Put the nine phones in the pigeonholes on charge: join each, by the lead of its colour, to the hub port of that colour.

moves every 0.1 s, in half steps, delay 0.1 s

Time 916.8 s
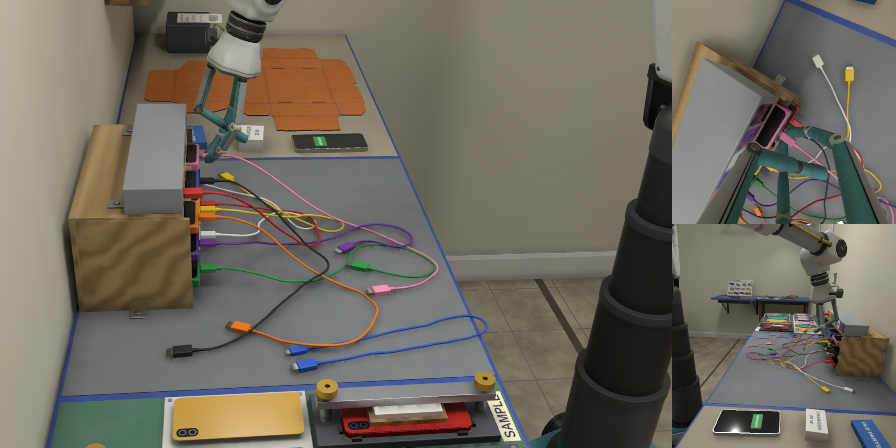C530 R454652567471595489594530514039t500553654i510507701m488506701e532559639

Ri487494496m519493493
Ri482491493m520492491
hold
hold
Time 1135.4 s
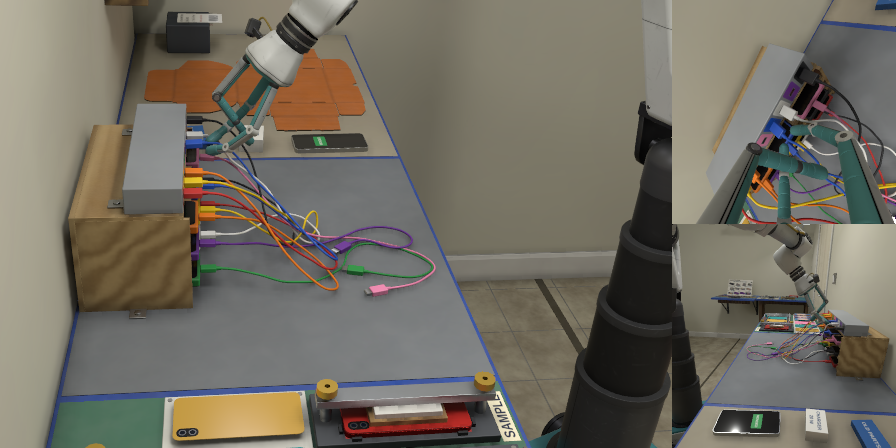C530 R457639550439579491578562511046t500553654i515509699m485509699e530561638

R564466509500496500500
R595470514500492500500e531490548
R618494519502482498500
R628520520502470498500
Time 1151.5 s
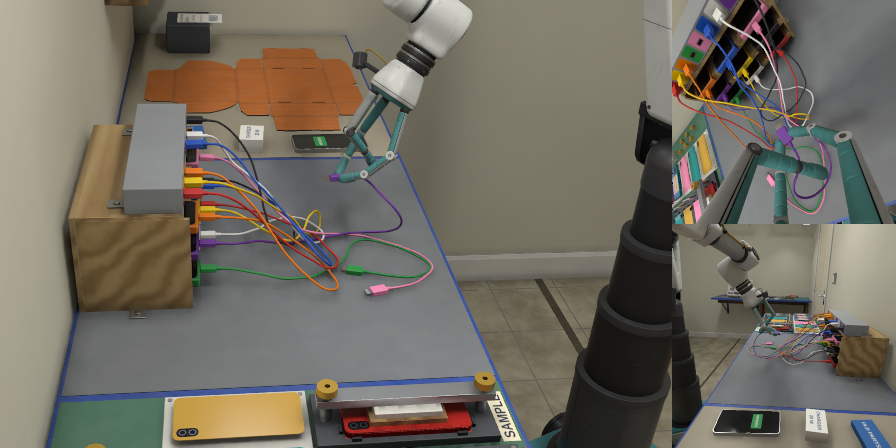C530 R509653557449582473573557538039t500553654i512507698m489500696e549564660

R458416520500532502500
R446428518500534502500
R436438516500538502500
R427448515500542500500e470486474
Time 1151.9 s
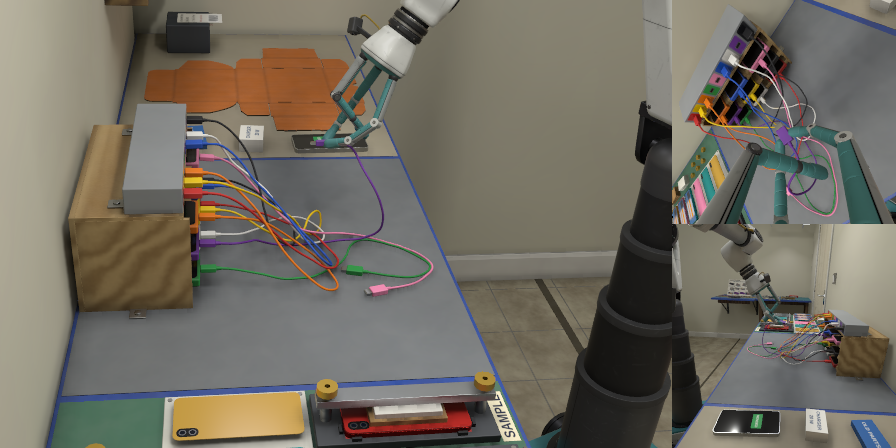C530 R502640561446582481578557526039t500553654i512507698m489499696e550562661

R425454515500542500500e467486468
R423460515500542500500e467484466
R421466514502538500500
R421478512502530502500
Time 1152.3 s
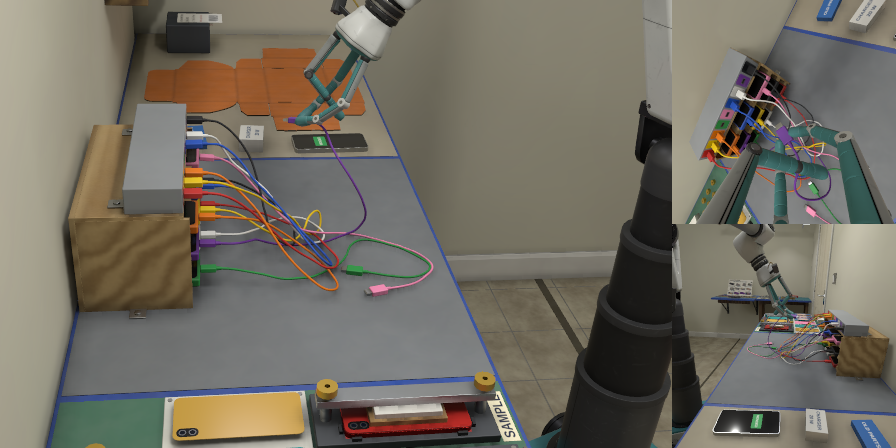C530 R489633565443582494582557507039t500553654i512507698m489499696e543560655

R423492509502520502500
R424506505500510502500
R428516504500502502500
R432524502498494502500
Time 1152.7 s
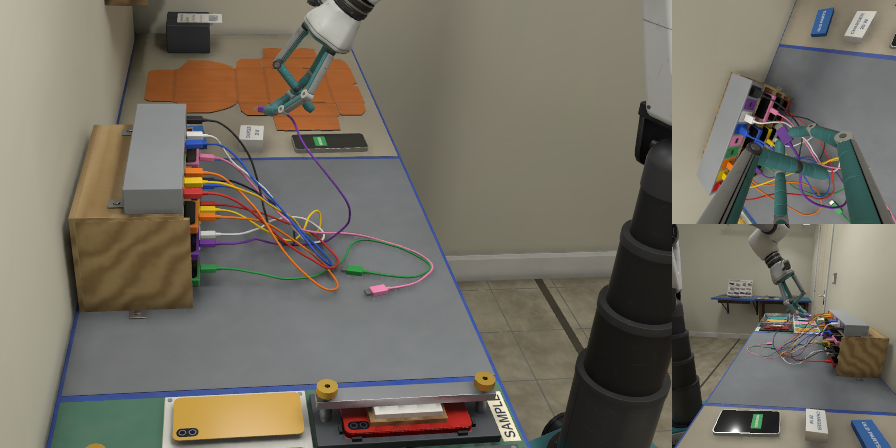C530 R478631567443582501582557499039t500553654i512507698m489499696e540559651

R435528499500488500500
R439530499500482500500
R441528497500478498500
R447524496501478496500
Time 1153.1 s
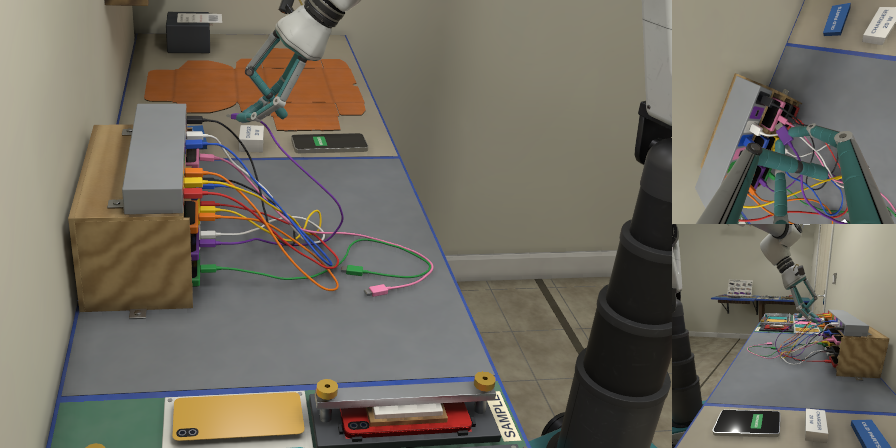C530 R468636567443582499582557502039t500553654i512507698m489499696e539560650

R451516495501482496500
R459508496501486494500
R467504497501490494500
R475500498501492496500
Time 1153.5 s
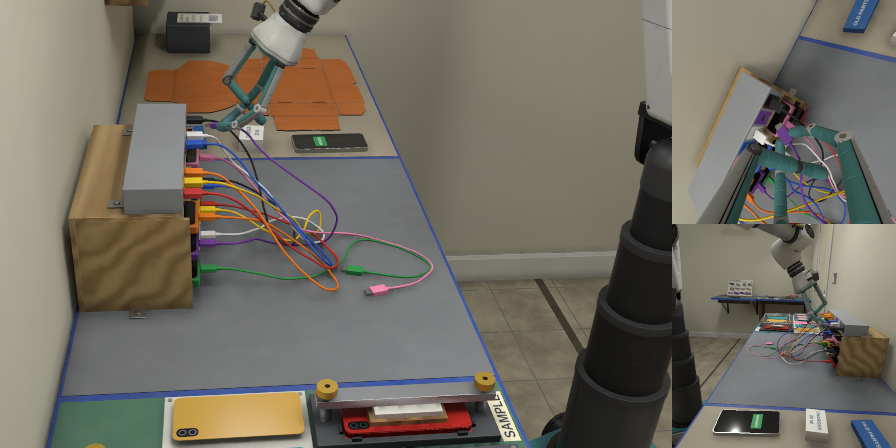C530 R460639566445584494583555511039t500553654i512507698m489499696e538561649

R484498498501494496500
hold
hold
R502498498
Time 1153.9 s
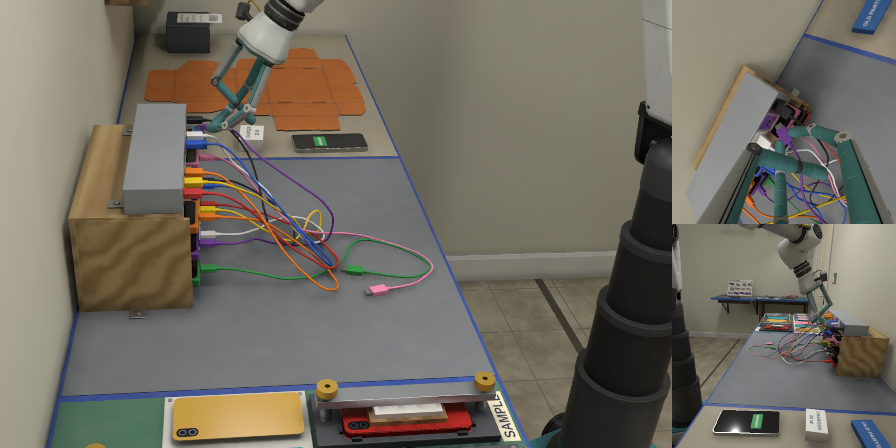C530 R456640566448585492584553514039t500553654i512507698m489499696e537561648

hold
hold
hold
R502496498507492503500
R502496498513482504500
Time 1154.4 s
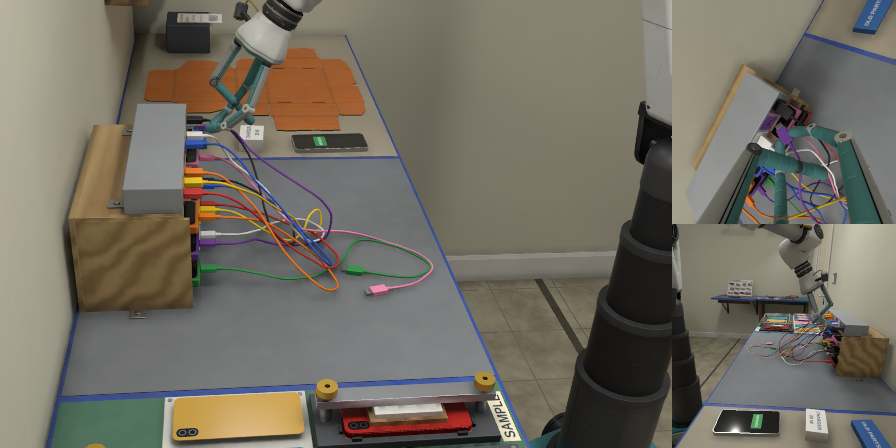C530 R456640566448585492584552514039t500553654i512507698m489499696e537561648

R499496496519474505500e495492497
R499498496521470507500
R497498496524466509500
R495496495525464508500
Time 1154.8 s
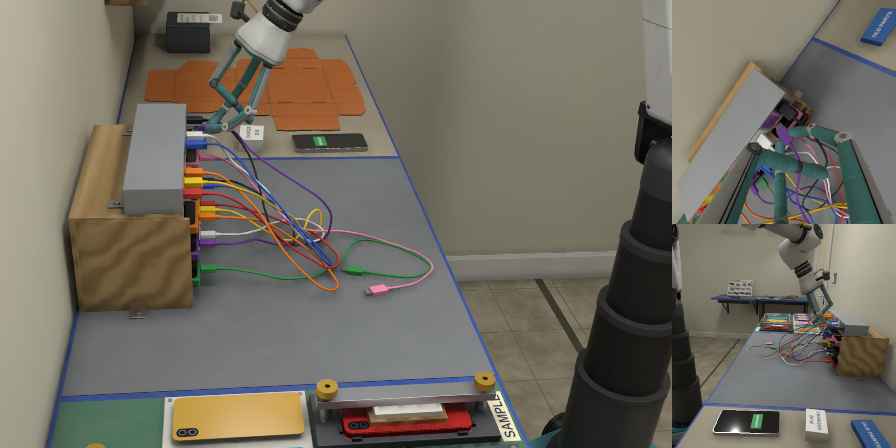C530 R455640566447585493581552527039t500553654i512507698m489499696e536561647

R495496497521470507500
R495496497515478504500
hold
hold
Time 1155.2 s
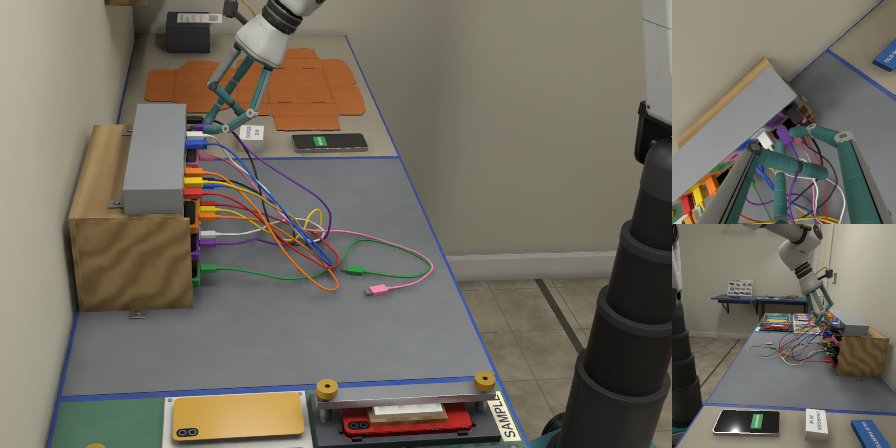C530 R454640565445584494572551547039t500553654i512508698m489499696e536560646

hold
hold
hold
R504498497503494504500
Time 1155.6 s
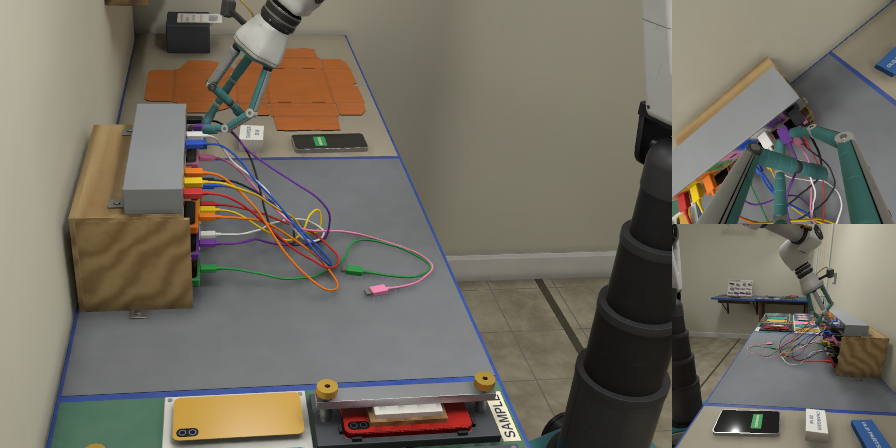C530 R454640565445583494572551548039t500553654i512509698m490498695e536560646

R504498497505490503500
R502498498
hold
R498498498500498502500
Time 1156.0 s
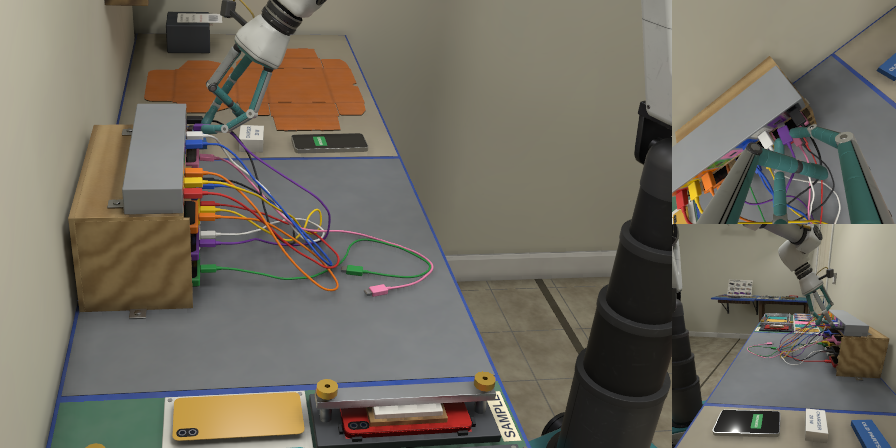C530 R454640565445583493569551551039t500553654i512510698m490497695e536560646

R497498496
R495496497
R495496497
R493496497
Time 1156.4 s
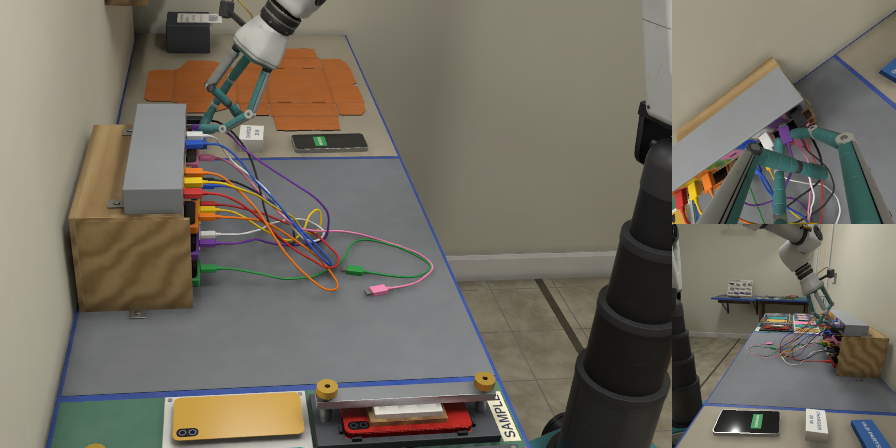C530 R453640565444583493569551552039t500553654i511511698m491496695e536560646

R493496497
R492496499
R490494499
hold
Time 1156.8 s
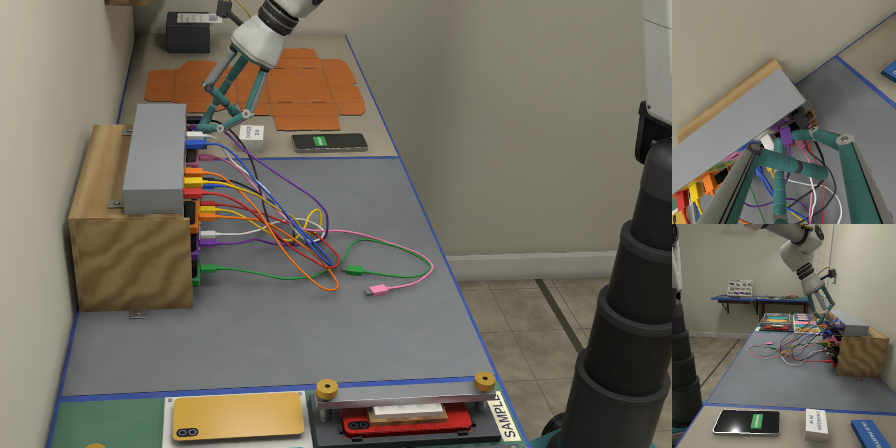C530 R452640564444583493569551552040t500553654i509514698m491496694e535560646

hold
hold
hold
hold
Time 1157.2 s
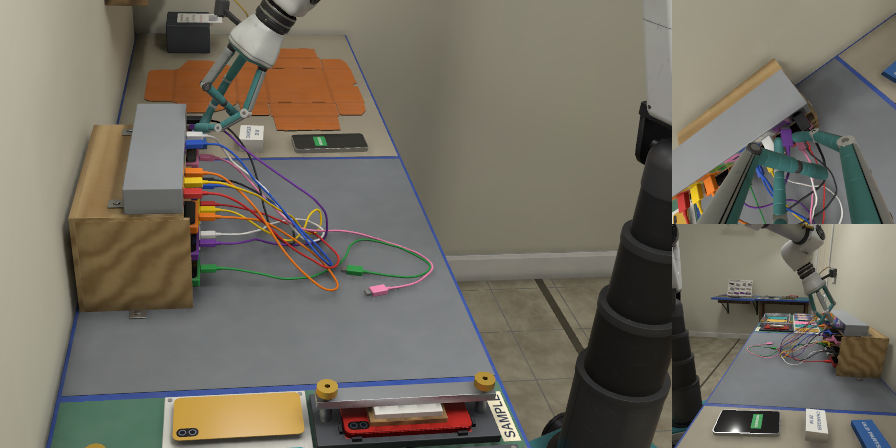C530 R451639564444583493569551552040t500553654i508515697m491496694e535560645

R500498502
R506498501
R510498503494508501500
R517498504486518500500
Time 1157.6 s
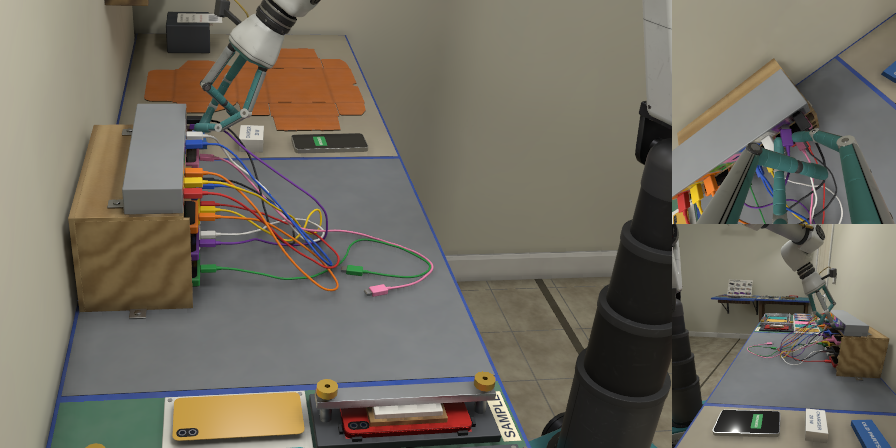C530 R452639564444583493569551552040t500553654i508515697m492496694e535560645

R521496505477528497500
R523496505473534496500
R521496503471538496500
R518498501471536496500
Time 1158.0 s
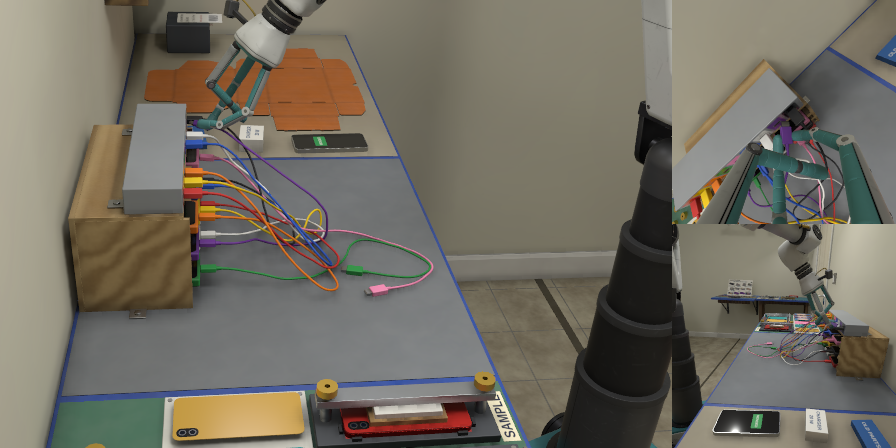C530 R454639565444582491575555536039t500553654i509514698m495493693e537561648

R512498500475532498500
R510498501482524499500
hold
R506496499
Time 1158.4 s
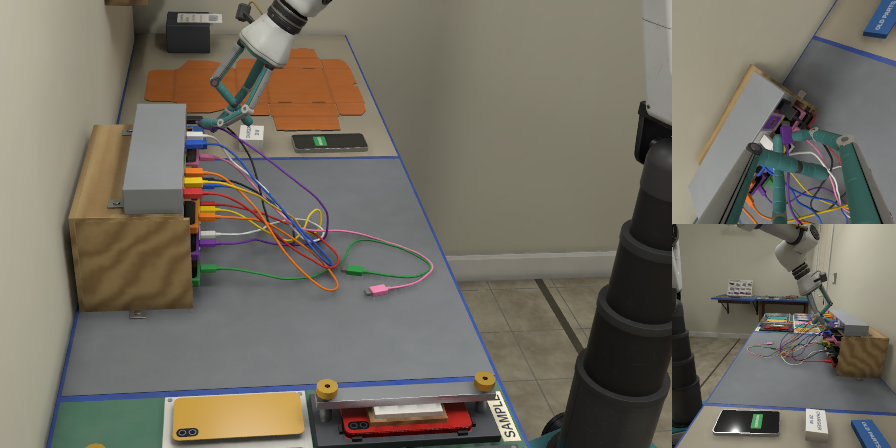C530 R455640565443582490580557517039t500553654i509514698m496493692e538562649

hold
hold
hold
Ri500484503m485508505
Ri500479502m478512507
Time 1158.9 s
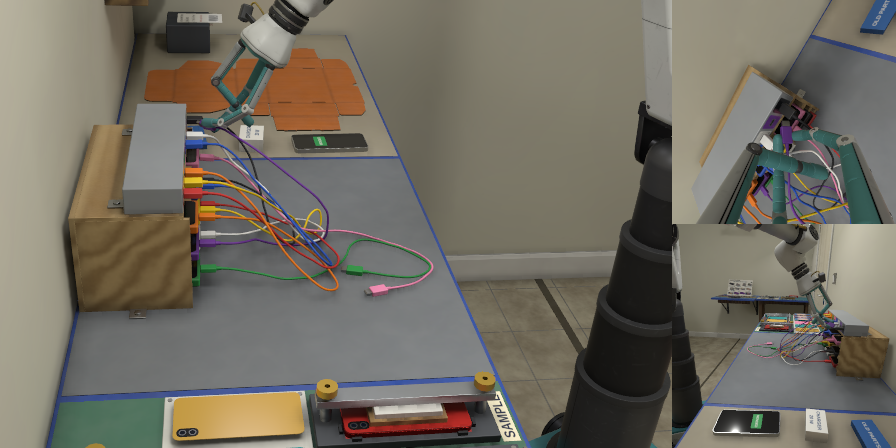C530 R456639565443582490580558515039t500553654i510514698m495493692e538562649

Ri500478501m478513507
Ri497490499m489508503
Ri498507500m505501501
Ri499514500m510499500
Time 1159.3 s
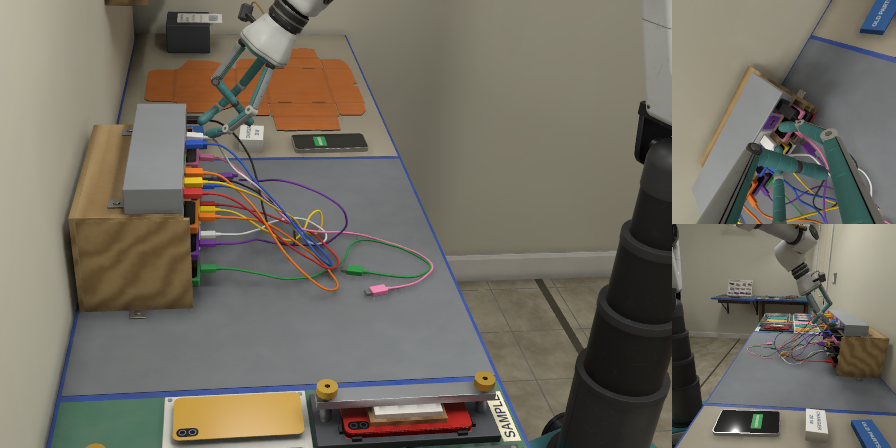C530 R455639565443582490580558514049t500553654i511490700m475504699e538562649

Rm509498499
Ri501506499m504499499
hold
Ri500501500
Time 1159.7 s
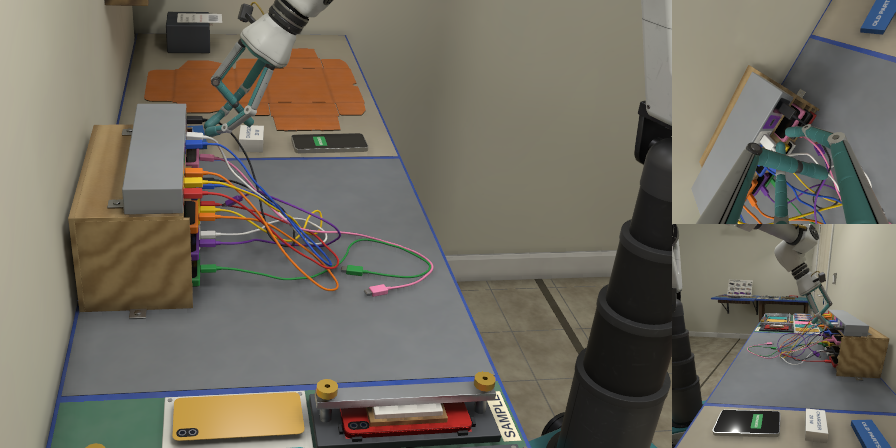C530 R456639565443582490580558515039t500553654i509505699m485503699e538562649

hold
hold
hold
hold
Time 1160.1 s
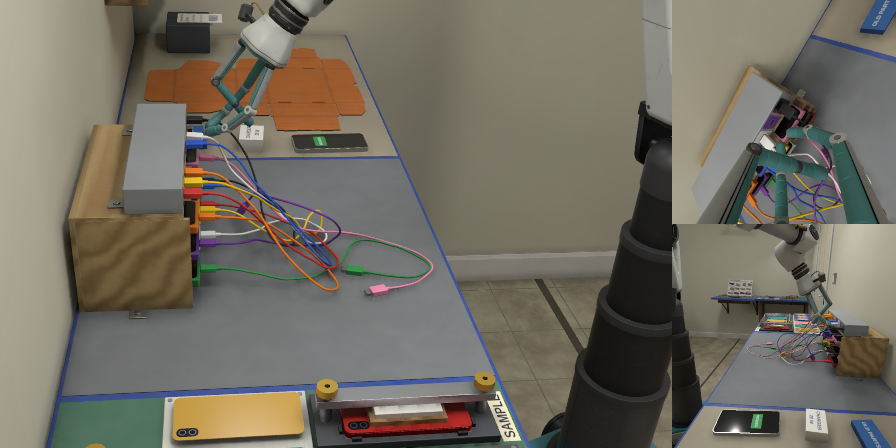C530 R456639565443582490580558515040t500553654i509505700m485503699e538562649

hold
hold
R506492499
R510488501
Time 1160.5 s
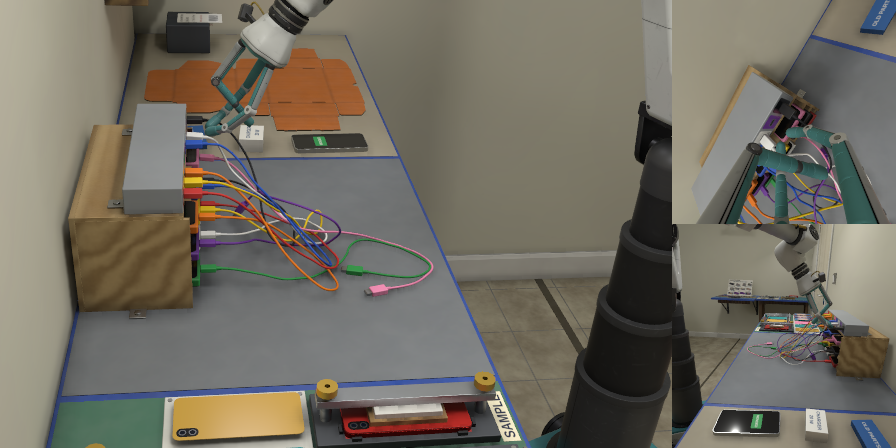C530 R456639565443582490580558515040t500553654i509505700m485503699e538562649

R516480500
R524474500
R544470500
R566470496
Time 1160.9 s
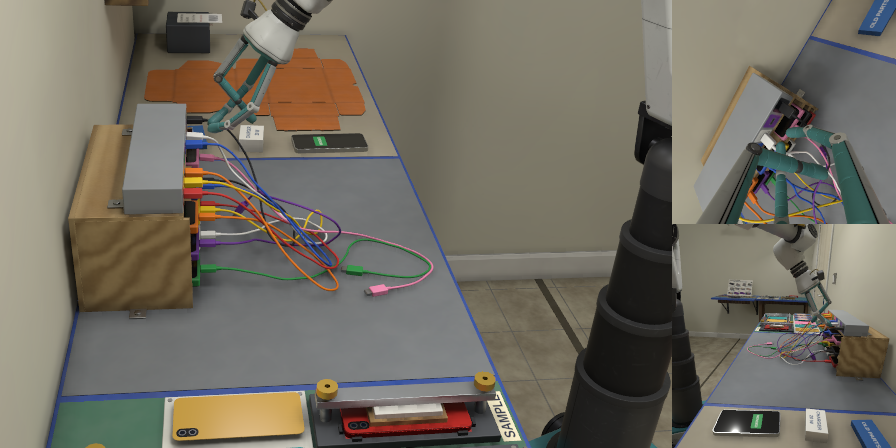C530 R457638566443582490580558515040t500553654i509505700m485503699e539561650

R590476495
R606482493500502498500
R616492489
R617500487499504496500
